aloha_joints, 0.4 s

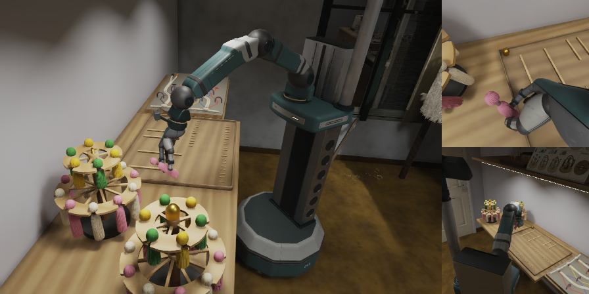R joints -9 55 64 47 104, 755 141 87, 24 63 -74, 9 -77 -63, 8, tips 14 31 124, 22 62 126, 6 45 63. Torso joints 648. Base. Camera 1049 901 658, -47 -72 -51, -85 52 6
[-0.158, 0.961, 1.109, 0.820, 1.814, 0.08, 0.014, 0.031, 0.124, 0.022, 0.062, 0.126, 0.006, 0.045, 0.063, 0.648, 0.000, 0.000, 0.000]

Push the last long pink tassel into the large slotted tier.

[-0.089, 0.972, 1.169, 0.283, 1.525, 0.00, 0.020, 0.054, 0.115, 0.020, 0.039, 0.116, 0.006, 0.045, 0.063, 0.648, 0.000, 0.000, 0.000]
